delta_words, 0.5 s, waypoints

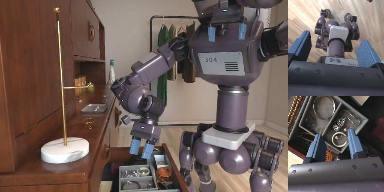R -12 311 665, -27 90 -35, -76 2 65, 47. L 295 -94 746, 0 100 0, -76 0 65, 94. Camera 449, 0 16 99, 100 -1 0

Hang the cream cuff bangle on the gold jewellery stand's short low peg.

R left 1 down 63 near 1 tipaway 0 L right 0 tipaway 0
